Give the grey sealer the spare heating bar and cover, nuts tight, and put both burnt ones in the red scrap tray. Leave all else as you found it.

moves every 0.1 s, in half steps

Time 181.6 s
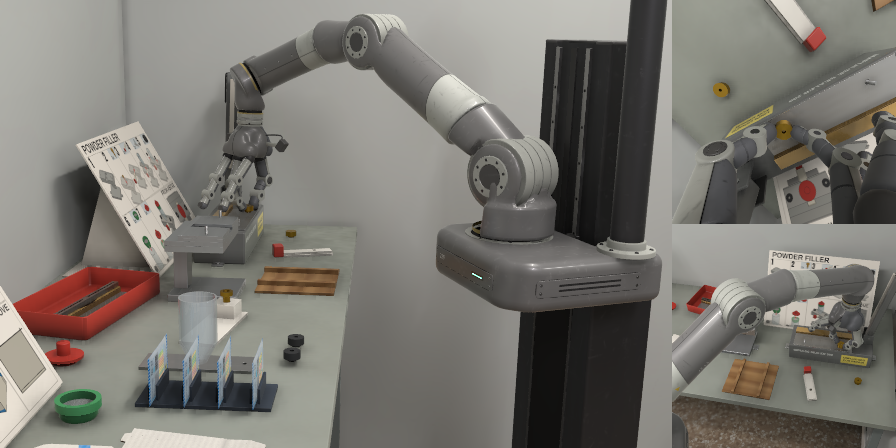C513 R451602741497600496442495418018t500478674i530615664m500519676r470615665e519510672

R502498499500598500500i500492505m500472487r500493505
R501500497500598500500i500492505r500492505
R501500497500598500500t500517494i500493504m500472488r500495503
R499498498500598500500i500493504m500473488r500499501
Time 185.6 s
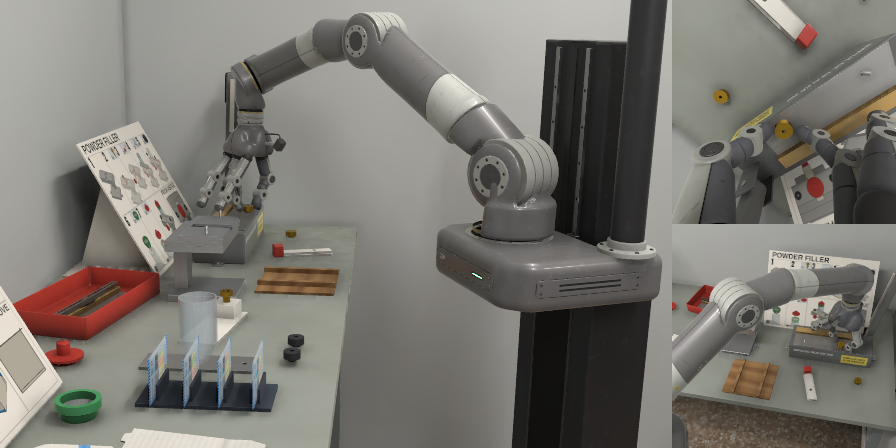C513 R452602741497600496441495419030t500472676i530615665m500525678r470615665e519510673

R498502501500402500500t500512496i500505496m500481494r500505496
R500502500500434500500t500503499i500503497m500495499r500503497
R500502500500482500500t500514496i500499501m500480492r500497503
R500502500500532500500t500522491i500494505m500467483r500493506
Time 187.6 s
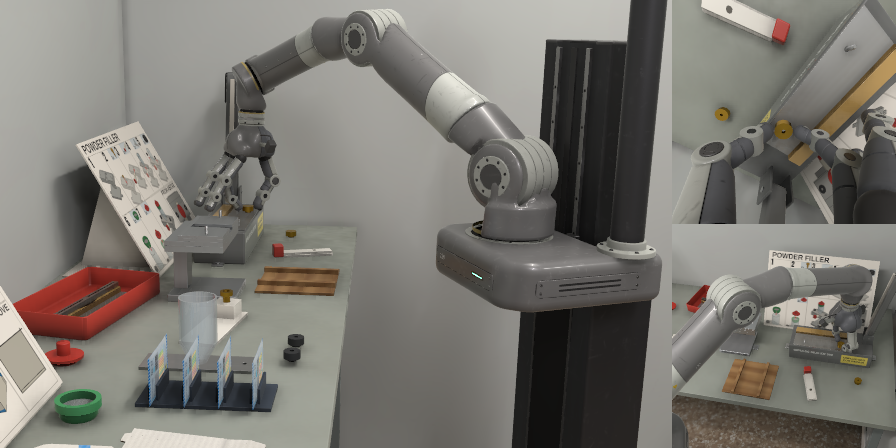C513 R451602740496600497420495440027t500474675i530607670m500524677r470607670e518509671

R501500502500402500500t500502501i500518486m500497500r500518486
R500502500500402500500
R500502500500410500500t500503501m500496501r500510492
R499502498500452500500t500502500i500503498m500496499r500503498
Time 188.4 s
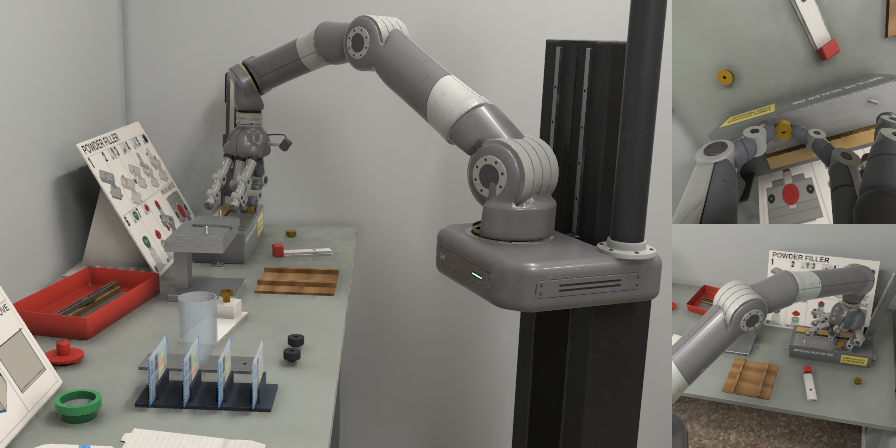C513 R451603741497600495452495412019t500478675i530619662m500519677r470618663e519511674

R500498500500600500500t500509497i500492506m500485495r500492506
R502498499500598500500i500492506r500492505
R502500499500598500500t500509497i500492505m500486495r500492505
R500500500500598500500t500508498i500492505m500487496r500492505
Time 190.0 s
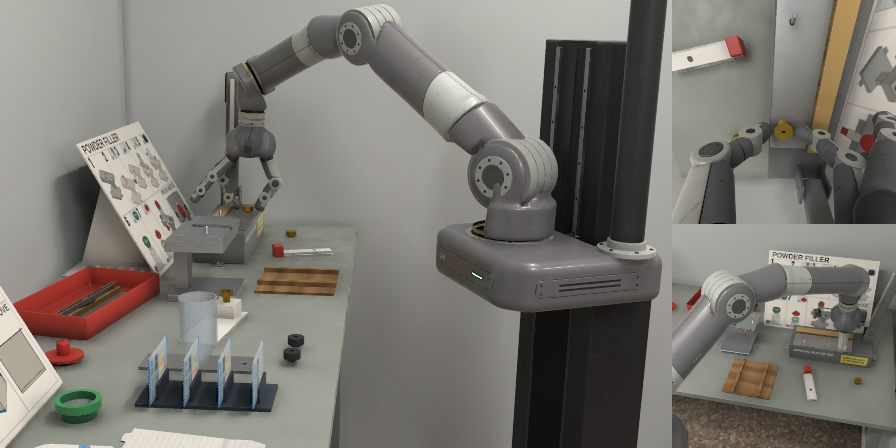C513 R452602741495600500400495493031t500472675i530618662m500526677r470618662e516507667

R500500500500402500500i500506495r500506495
R500500500500402500500t500499500
R500498500500402500500
R500500500500402500500t500505500i500502498m500496500r500501499
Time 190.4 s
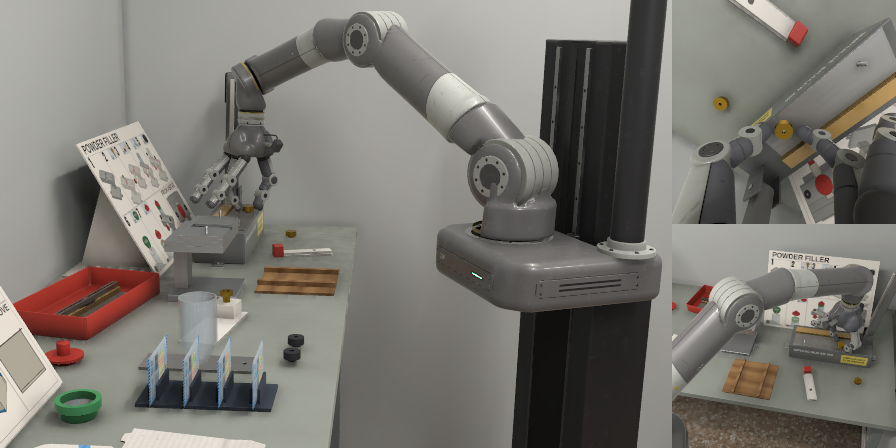C513 R452602741496600496433495426032t500471676i530622660m500526678r470624657e519510672

R500502500500402500500
R498502501500410500500t500505500m500495500
R498502501500452500500t500504499i500502498m500494499r500500501
R500502500500502500500t500511496i500499500m500482494r500496504
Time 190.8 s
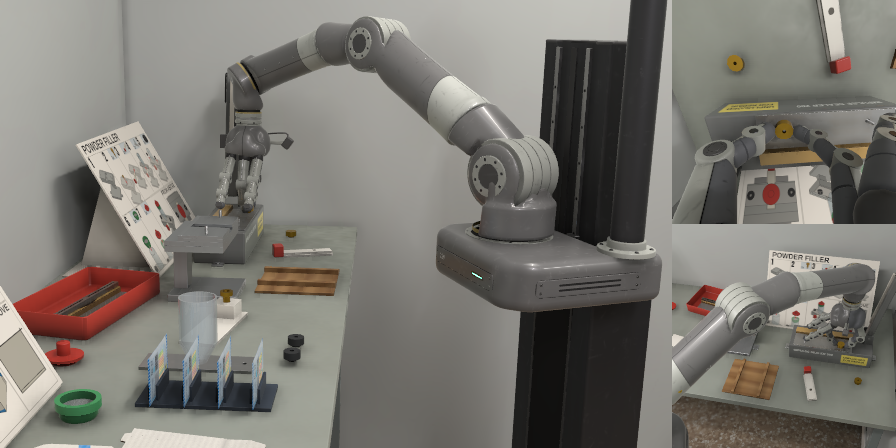C513 R451602741499600495485495401024t500476676i530622660m500522678r470624657e520512675

R501502497500550500500t500514494i500495504m500478491r500493506
R502500499500584500500t500511496i500493506m500483493r500493506
R502500499500598500500t500510497i500494504m500485495r500492506
R502498499500600500500t500509497i500495503m500486495r500492506
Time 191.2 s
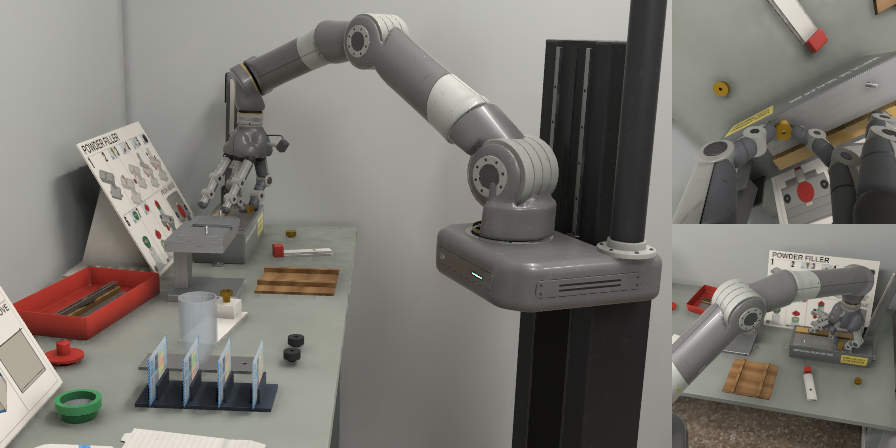C513 R452603741497600496437495423019t500478675i530612667m500519677r470617664e519510673

R502498499500598500500i500496503r500492506
R500500500500598500500i500492505m500487495r500492505e482490473
R499500498500598500500t500508498i500494504m500488496r500492505
R499500498500598500500t500507498i500498501m500489496r500493504
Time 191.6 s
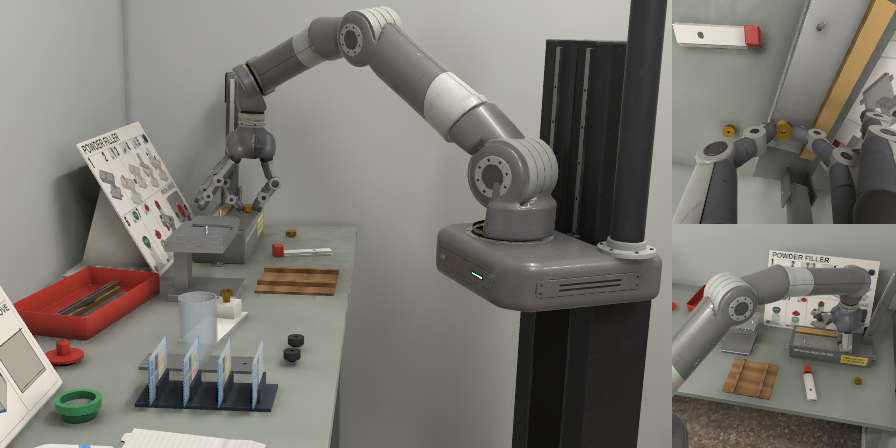C513 R452603741495600499401495488019t500477675i530605672m500520677r470607671e516508667

R499498498500584500500t500505499i500501500m500493498r500497502
R499498498500538500500t500501500m500498500r500502499
R500496500500488500500t500499500i500501500m500501500r500504497
R500496500500442500500t500498500m500502500
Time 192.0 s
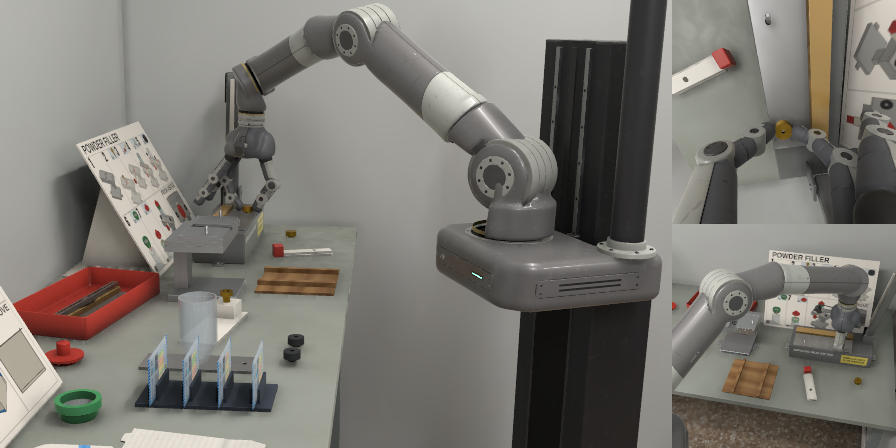C513 R452602741495600501402495519022t500476676i530607671m500521678r470606671e514507665

R500498500500412500500t500497499m500503499
R501500502500402500500t500497499i500501499m500503499
R501502502500402500500i500503498r500501500
R500500500500402500500i500510493m500503500r500507496
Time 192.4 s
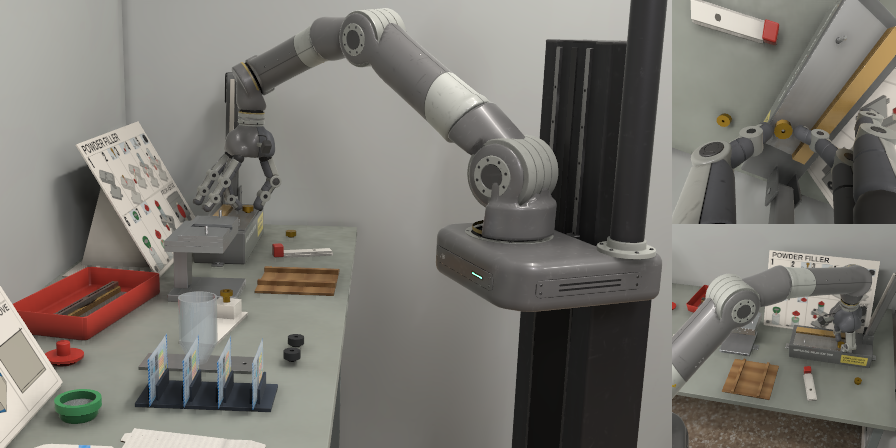C513 R452602741496600497413495450028t500473675i530604673m500524677r470608669e518509670

R500498500500402500500t500499501i500518487m500502501r500517488
R501500502500402500500t500503501i500519485m500497501
R500504500500402500500m500497501
R498502501500424500500t500505500m500496500
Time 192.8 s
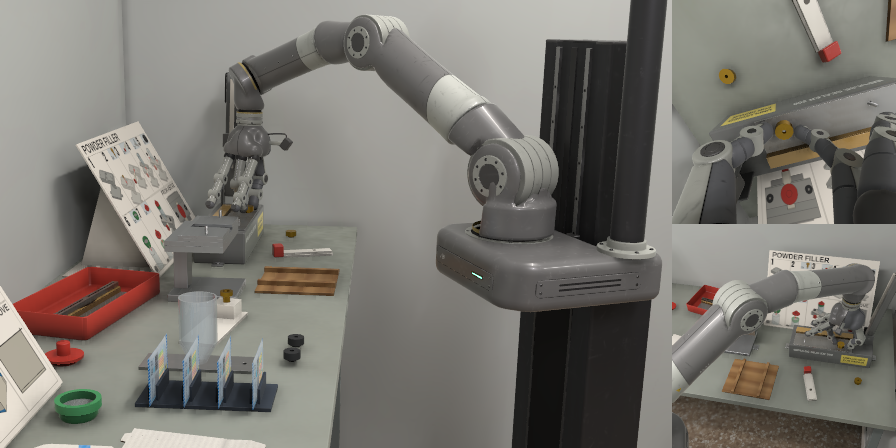C513 R452602741499600495472495404026t500474676i530620661m500523678r470622659e520512674

R499502498500472500500t500507498i500503497m500490497r500501499
R499502498500522500500t500502500i500504496m500498500r500502498
R502500499500566500500t500504499i500503498m500494498r500501499
R502500499500592500500t500509497i500499500m500487495r500498501
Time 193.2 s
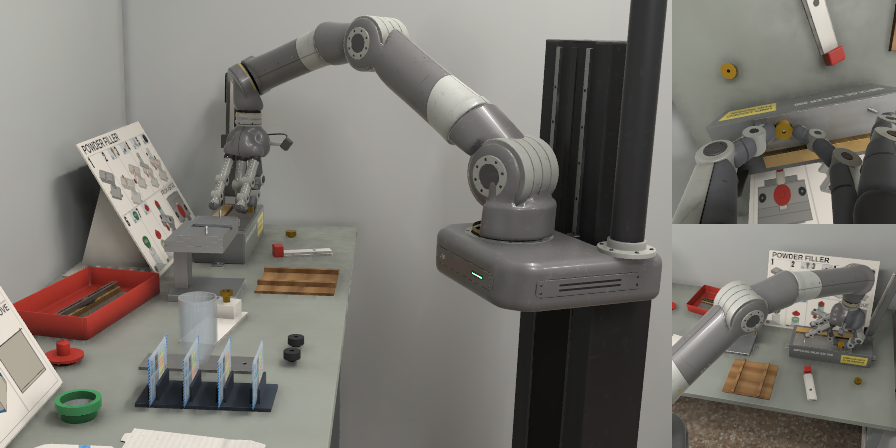C513 R451602741498600495463495407021t500476676i530621660m500521678r470621660e519511674

R502500499500600500500t500510496i500494504m500484494r500494505
R500500500500598500500t500508497i500492506m500487495r500492506
R502498499498598501500i500492506m500488496r500494504
R501498497500598500500i500492505r500495503
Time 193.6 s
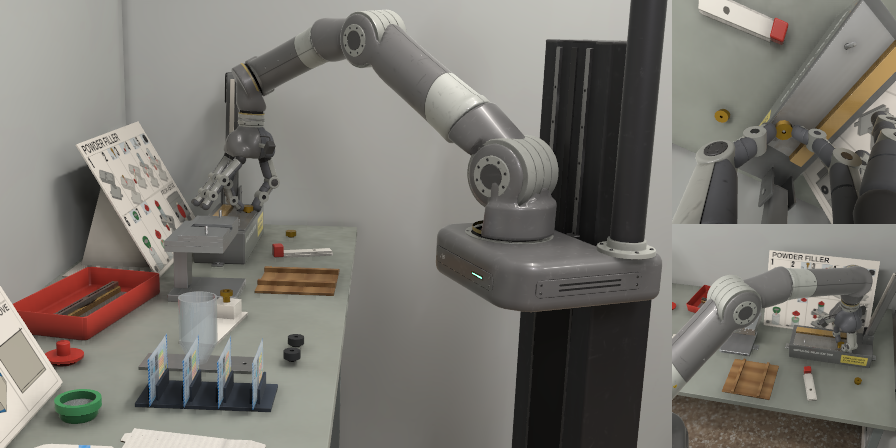C513 R452603741495600497409495459019t500478675i530614665m500520677r470610669e517509670

R499500498500598500500i500492505r500499501
R499498498501598502500t500507498i500492505r500504497
R500498500500566500500t500503499i500499501m500495498r500503498
R500496500500518500500t500500499i500505497m500501500r500501499
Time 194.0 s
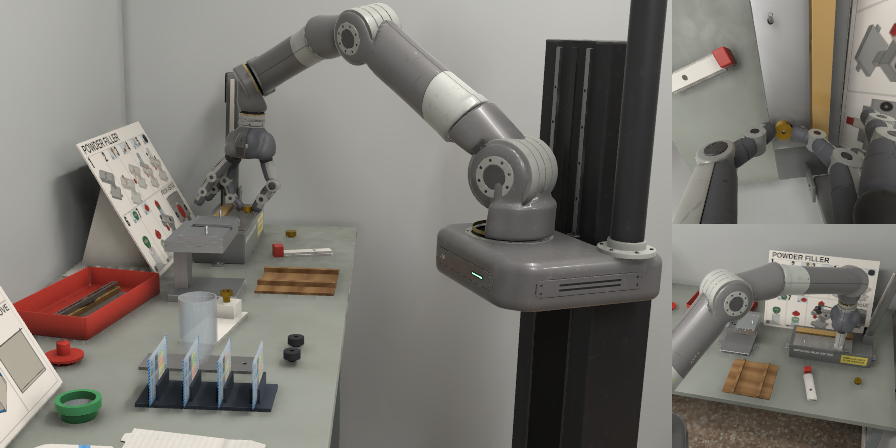C513 R452603741495600501402495521019t500477675i530606671m500520677r470606672e514507665

R500496500500468500500t500499500m500502500
R500496500500426500500t500498500m500503500r500502499
R500498500500406500500t500497500m500504500
R500500500500402500500t500497500i500501499r500505497
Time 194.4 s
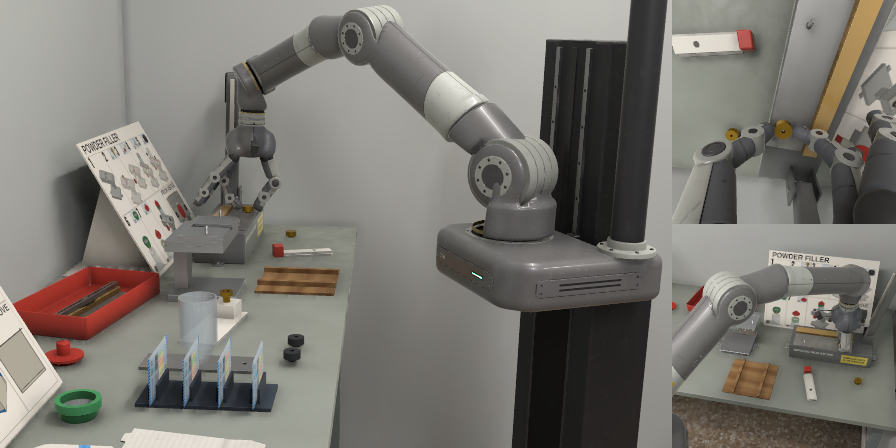C513 R452602740495600499401495487025t500475675i530611667m500523677r470603673e517508668

R500500500500402500500
R501500502500402500500t500498500i500505496r500509494
R501500502500402500500t500503500i500513490m500497500r500518486
R498502501500402500500
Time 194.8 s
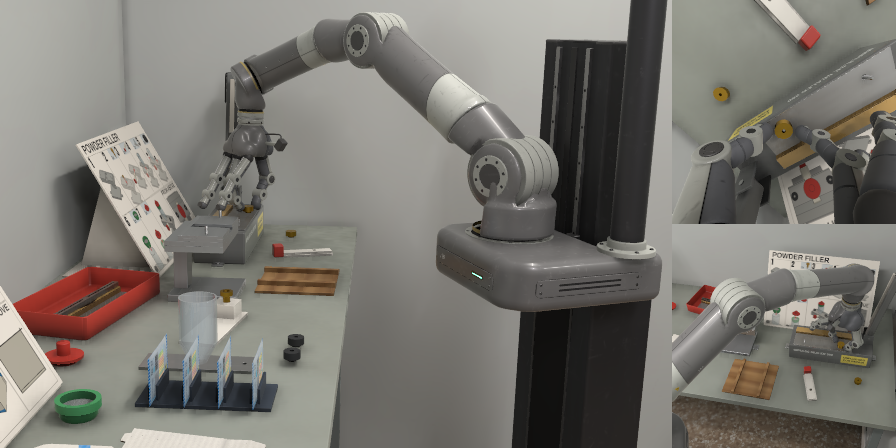C513 R452602741497600495445495417029t500473675i530617663m500525678r470613666e519510673

R498502501500406500500t500504500m500496500
R499502498500442500500t500505499i500501499m500492498r500503497
R502502499500492500500t500500501i500501499m500500501r500502498
R502502499500542500500t500504499i500500501m500494498r500500499
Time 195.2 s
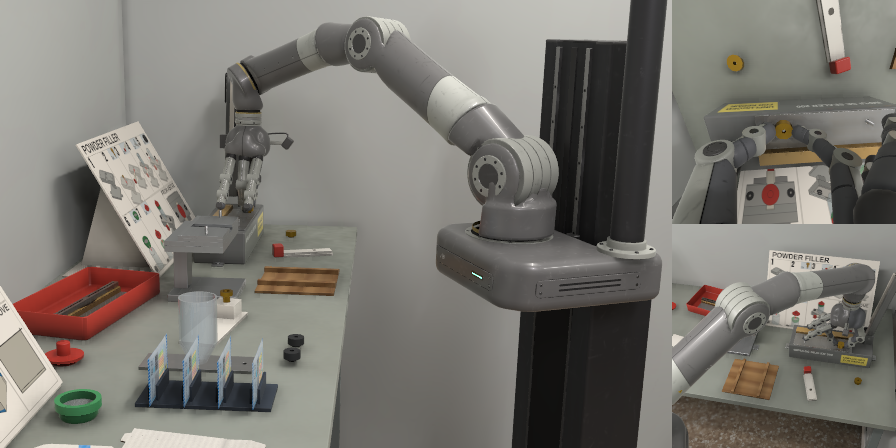C513 R452602741499600495484495401022t500476675i530623658m500521677r470623658e520512675

R500502500500580500500t500511496i500496504m500484494r500495504
R500500500500596500500t500516494i500493506m500476490r500493506
R502500499500598500500t500513495i500493506m500480492r500492506
R500498500500598500500t500511496i500492506m500482493r500492506
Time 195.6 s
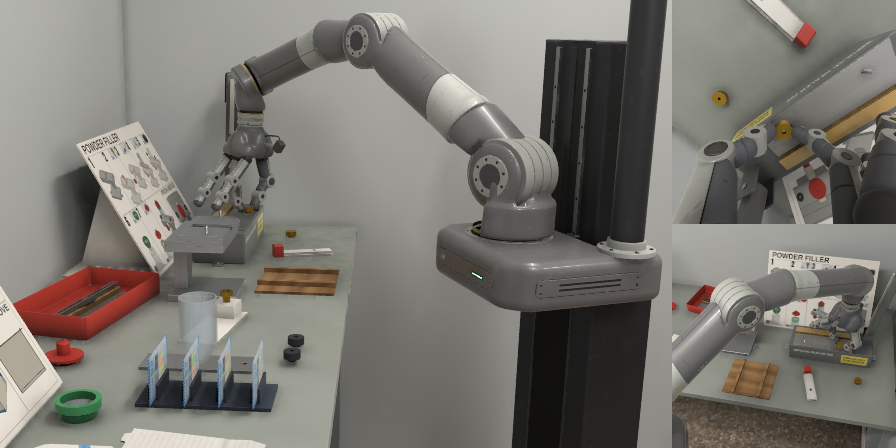C513 R452603741496600496432495427018t500478675i530619662m500520677r470619662e519510672

R499498498500598500500t500510496i500492506m500484494r500492506
R499498498500598500500t500509497i500492506m500486495r500492505
R499498498500598500500i500492505r500492505
R500498500500590500500t500507498i500495503m500490497r500495503
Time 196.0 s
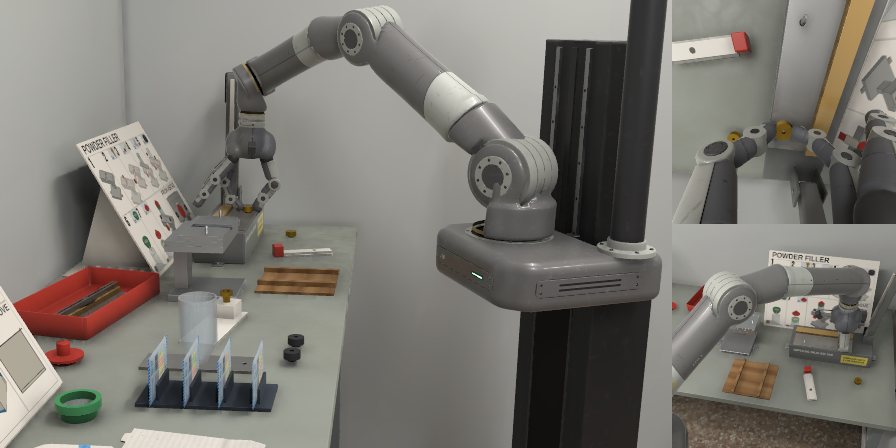C513 R452603741495600499400495494019t500478675i530610669m500520677r470608669e516507667

R500498500500548500500t500502499i500501499m500497499r500502499
R500496500500504500500t500499500i500506496m500501500r500505497
R500496500t500498500m500502500r500505497
Rt500497500i500503498m500503500
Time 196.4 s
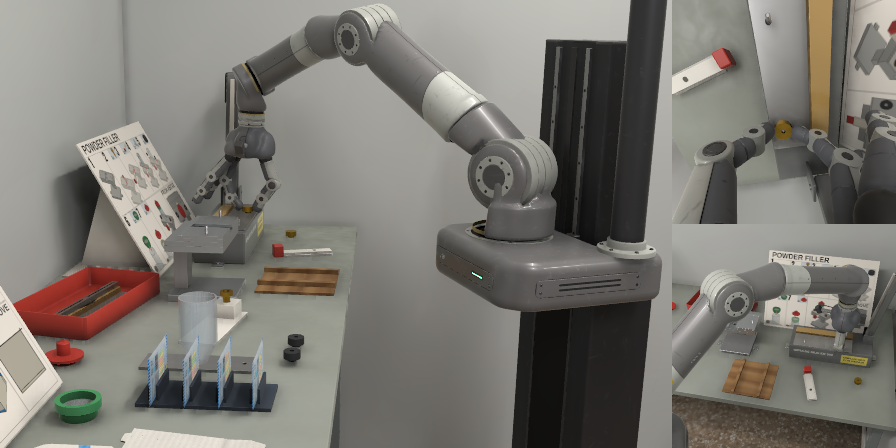C513 R452602741495600501403495522023t500475675i530611668m500521678r470610668e515507666

Rm500503500
hold
R502500499500492500500t500498500i500505496m500503500r500506496
R502500499500456500500t500498500i500509493r500510493
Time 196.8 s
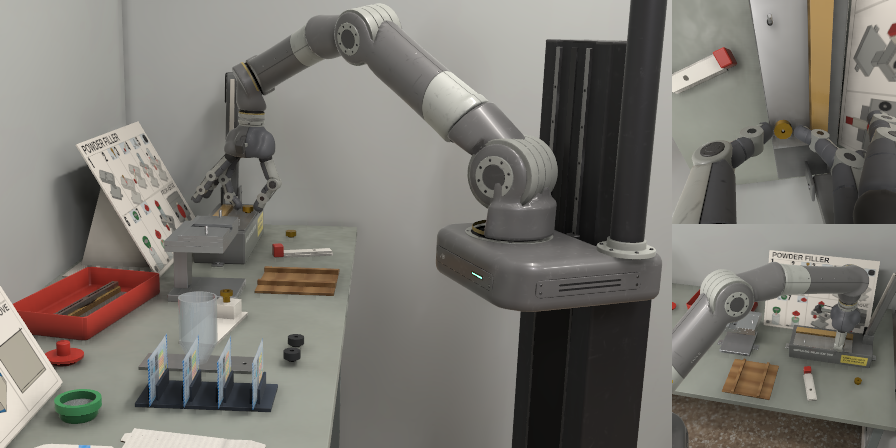C513 R451602741495600501402495521027t500473675i530612667m500524678r470611667e515507666

R501500502500420500500t500498500i500510492m500502500r500510492
R498500501500404500500i500508494r500507494
R500500500500402500500i500505496r500504496
R500500500501402502500
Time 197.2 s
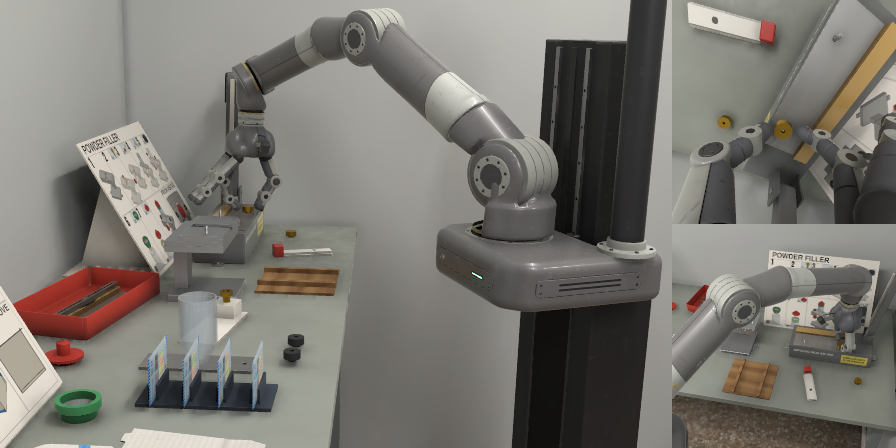C513 R452602741496600497412495453032t500471676i530624658m500526678r470620661e518509670

R500500500500402500500m500501500
R500500500500402500500t500504500m500496500
R500502500500402500500
R500502500500416500500t500504500
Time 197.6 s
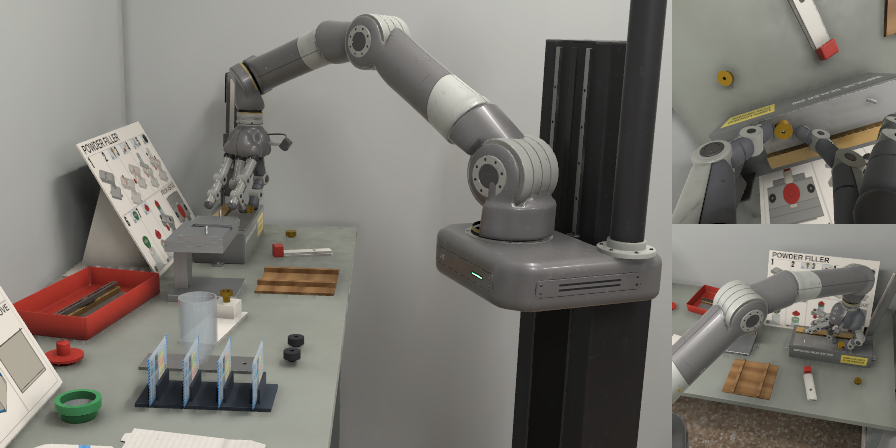C513 R452602741498600495469495405027t500474676i530625657m500524678r470620661e520511675

R500502500500462500500t500501500
R500502500500514500500t500510497i500498502m500485495r500502498
R499500498500558500500t500500501i500500499m500499500r500505496
R500500500500588500500t500508498i500498501m500488496r500503498
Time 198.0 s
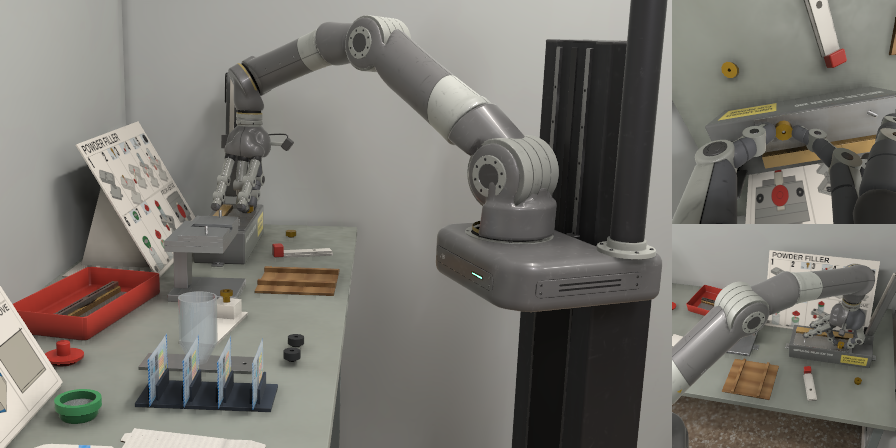C513 R452603741498600495466495406020t500477675i530623658m500520677r470619662e520511675

R500500500500598500500t500515494i500495504m500477490r500499501
R500500500500598500500i500494505r500493506
R502500499500598500500t500514495i500494505m500479492r500492506
R500498500500598500500t500512496i500495504m500481493r500491506
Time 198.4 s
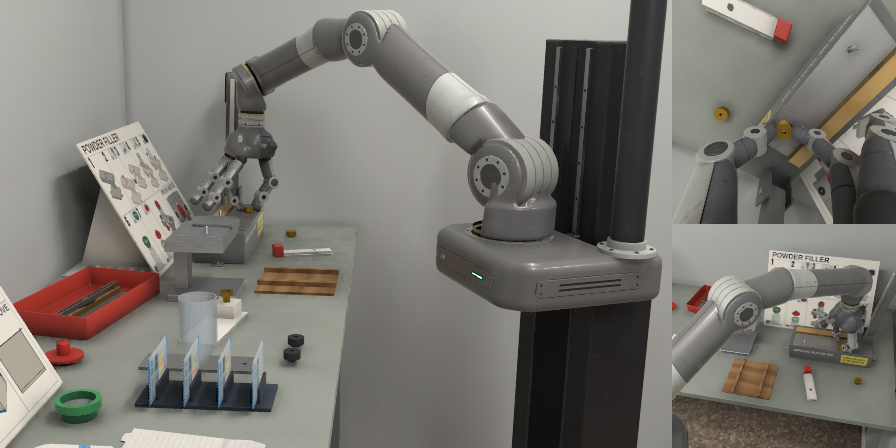C513 R452603741496600497415495447018t500478675i530614666m500520677r470617664e518508670

R500498500500598500500t500511496i500496503m500482493r500493505
R499498498500598500500i500496502m500483494r500492505e479494470
R499498498500576500500t500506498i500499500m500491497r500497502
R500496500500528500500t500501500i500503498m500499500r500503498
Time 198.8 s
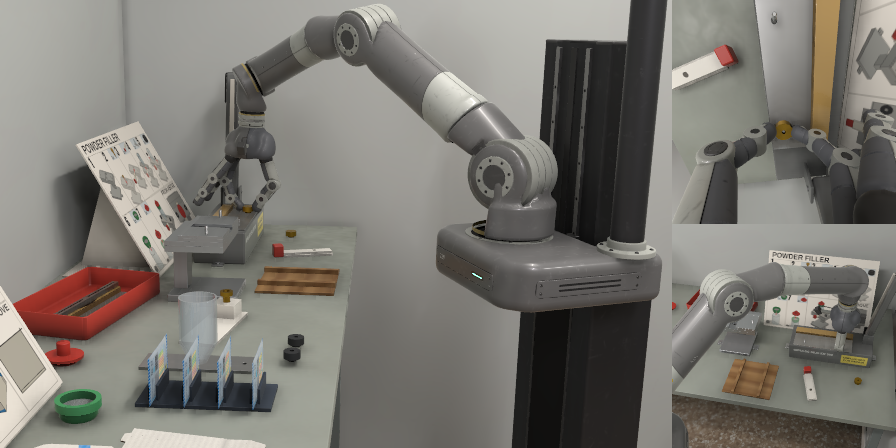C513 R452603741495600501402495518019t500478675i530608670m500520677r470607670e514507665

R500496500500478500500t500499500i500501499m500501500
R500496500500434500500t500498500i500501500m500502500r500504497
R500498500500408500500t500497499i500501499m500503499
R501500502500402500500i500501500
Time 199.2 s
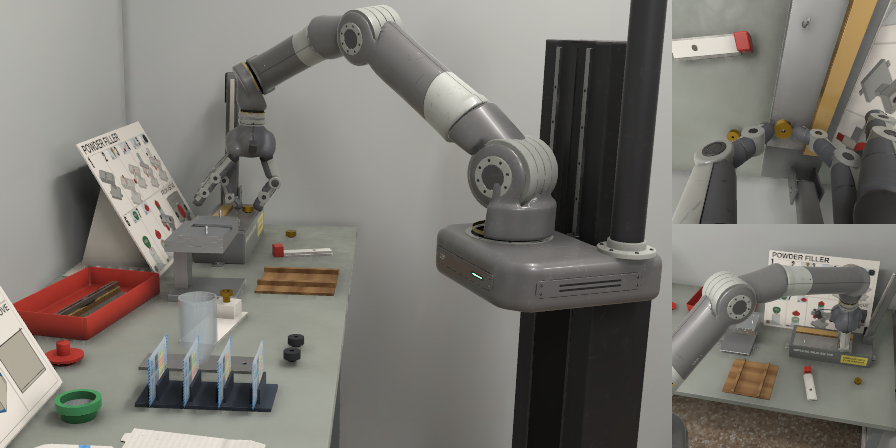C513 R452602740495600500401495491023t500475676i530610668m500522677r470611668e516508668

R500502500500402500500t500498500i500501499m500502500
R500500500500402500500i500504497m500502500r500503498
R500500500500402500500t500500501i500514489m500500501r500513490
R498502501500402500500t500503501m500498501
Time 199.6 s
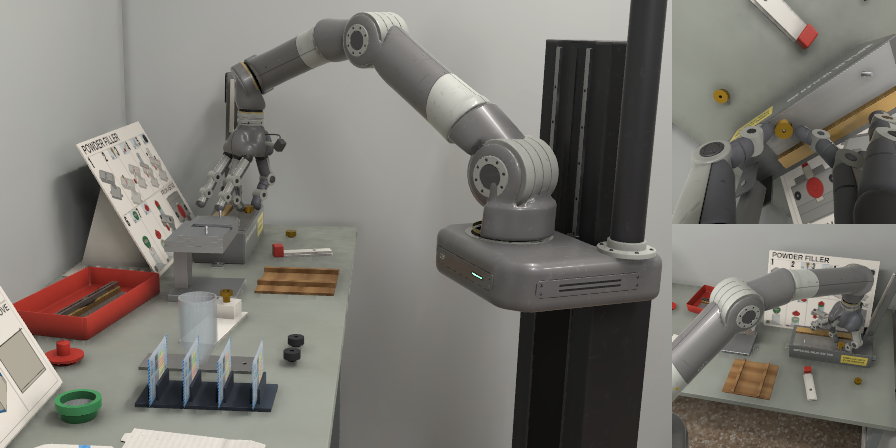C513 R452602741497600496434495425028t500473675i530613666m500524677r470614666e519510673

R500504500500404500500m500497501
R500502500500434500500t500501500m500499500
R500500500500482500500t500508497i500499500m500488496r500499501
R500502500500532500500t500513495i500495504m500480492r500494505
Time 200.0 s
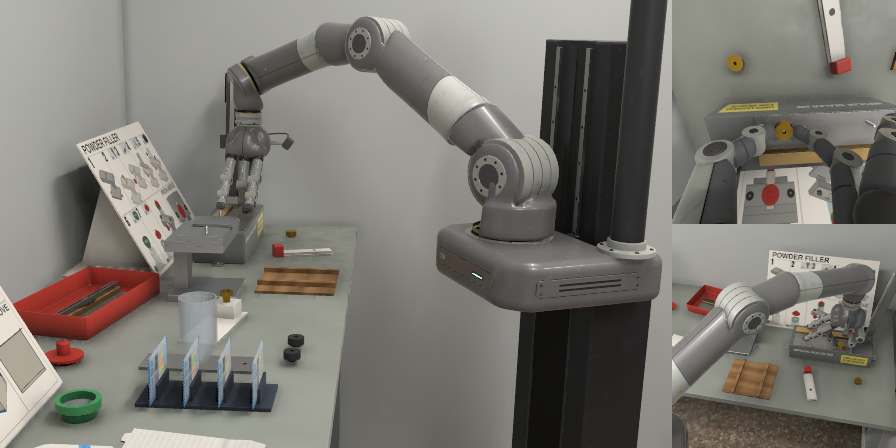C513 R452602741499600495486495401023t500476676i530623658m500522678r470624657e520512675

R500500500500572500500t500514495i500492507m500480492r500491508
R502500499500594500500i500493505r500492507
R502500499500600500500t500512496i500494504m500482493r500492506
R500498500500598500500t500511497i500495503m500483494r500492506
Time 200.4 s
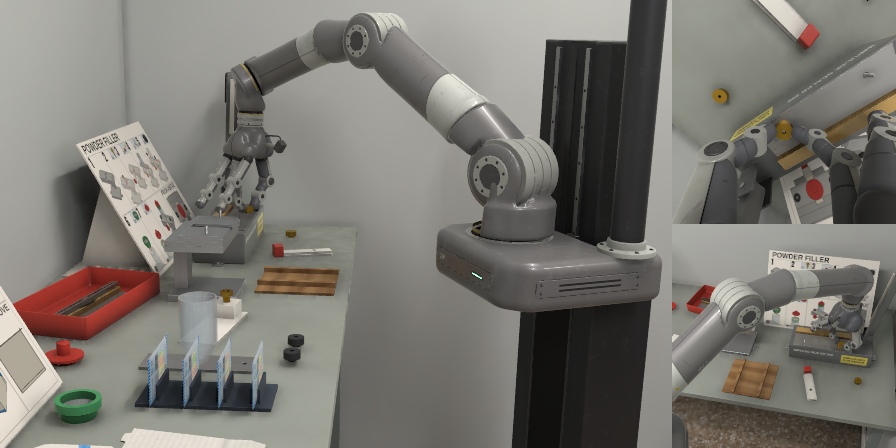C513 R452603741496600497428495431018t500478675i530611668m500520677r470614666e519510672

R499498498500598500500i500493505
R499500498500598500500t500510496i500492505m500484494r500498501
R499500498500598500500t500509497i500495503m500486495
R500500500500594500500t500507498i500500499m500490497
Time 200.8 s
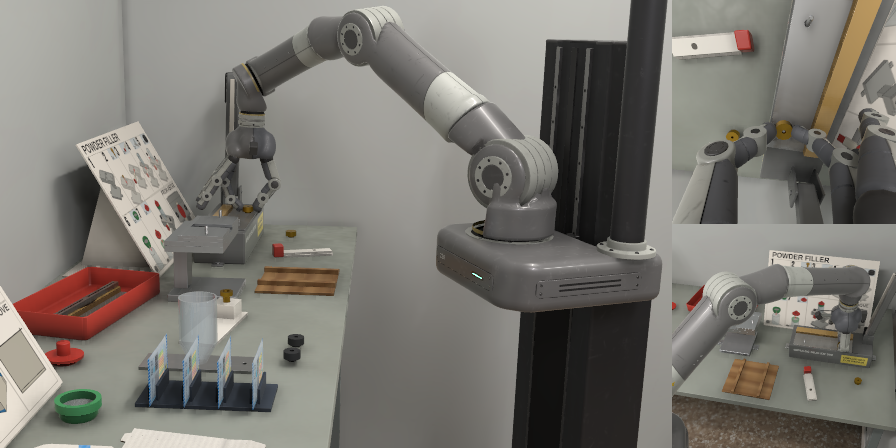C513 R452603741495600500400495500019t500478675i530603673m500520677r470607670e516508667

R500498500501558502500t500503499i500503498m500496499
R500496500501508502500t500499500m500501500
R500496500500458500500t500498500i500501500m500502500
R500498500500420500500t500497500i500501500m500503500r500500501
